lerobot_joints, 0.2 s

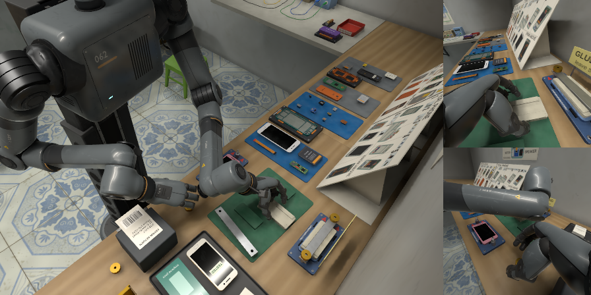R joints -32 14 -23 142 28 -69 8, 333 -80 81, -16 48 -86, 94 33 0, 43, tips 17 17 123, 26 77 124, 6 77 124, -15 77 121. L joints 28 5 -51 77 -17 -100 147, 582 51 34, 47 -9 -88, -8 -100 6, 37, tips 17 -9 124, 27 -83 125, 6 -44 75, -13 -40 67. Torso joints 749. Base. Camera 682 -429 819, -35 57 -75, 84 54 2
{"right_j1.pos": -32.4, "right_j2.pos": 14.3, "right_j3.pos": -22.8, "right_j4.pos": 142.5, "right_j5.pos": 28.5, "right_j6.pos": -68.8, "right_j7.pos": 8.4, "right_grip.pos": 45, "right_thumb_x.pos": 16.7, "right_thumb_y.pos": 17.2, "right_thumb_z.pos": 123.2, "right_index_x.pos": 26.2, "right_index_y.pos": 76.6, "right_index_z.pos": 124.5, "right_middle_x.pos": 5.6, "right_middle_y.pos": 77.4, "right_middle_z.pos": 124.1, "right_ring_x.pos": -15.3, "right_ring_y.pos": 77.2, "right_ring_z.pos": 121.2, "left_j1.pos": 27.7, "left_j2.pos": 4.7, "left_j3.pos": -50.9, "left_j4.pos": 76.7, "left_j5.pos": -17.0, "left_j6.pos": -100.5, "left_j7.pos": 147.5, "left_grip.pos": 39, "left_thumb_x.pos": 17.0, "left_thumb_y.pos": -9.3, "left_thumb_z.pos": 123.6, "left_index_x.pos": 26.8, "left_index_y.pos": -82.5, "left_index_z.pos": 124.7, "left_middle_x.pos": 5.6, "left_middle_y.pos": -43.9, "left_middle_z.pos": 75.2, "left_ring_x.pos": -13.1, "left_ring_y.pos": -40.0, "left_ring_z.pos": 67.1, "t1.pos": 749.4, "forward.pos": 0.0, "left.pos": 0.0, "turn_left.pos": 0.0}

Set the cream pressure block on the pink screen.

{"right_j1.pos": -32.4, "right_j2.pos": 14.3, "right_j3.pos": -22.7, "right_j4.pos": 142.5, "right_j5.pos": 28.5, "right_j6.pos": -68.8, "right_j7.pos": 8.4, "right_grip.pos": 45, "right_thumb_x.pos": 16.6, "right_thumb_y.pos": 17.0, "right_thumb_z.pos": 123.3, "right_index_x.pos": 26.1, "right_index_y.pos": 76.8, "right_index_z.pos": 124.5, "right_middle_x.pos": 5.6, "right_middle_y.pos": 77.6, "right_middle_z.pos": 124.2, "right_ring_x.pos": -15.6, "right_ring_y.pos": 77.0, "right_ring_z.pos": 121.2, "left_j1.pos": 27.4, "left_j2.pos": 4.6, "left_j3.pos": -51.2, "left_j4.pos": 75.2, "left_j5.pos": -17.1, "left_j6.pos": -98.8, "left_j7.pos": 148.3, "left_grip.pos": 39, "left_thumb_x.pos": 17.1, "left_thumb_y.pos": -9.2, "left_thumb_z.pos": 123.6, "left_index_x.pos": 26.7, "left_index_y.pos": -82.7, "left_index_z.pos": 124.8, "left_middle_x.pos": 5.6, "left_middle_y.pos": -43.9, "left_middle_z.pos": 75.3, "left_ring_x.pos": -13.5, "left_ring_y.pos": -40.0, "left_ring_z.pos": 66.6, "t1.pos": 749.4, "forward.pos": 0.0, "left.pos": 0.0, "turn_left.pos": 0.0}
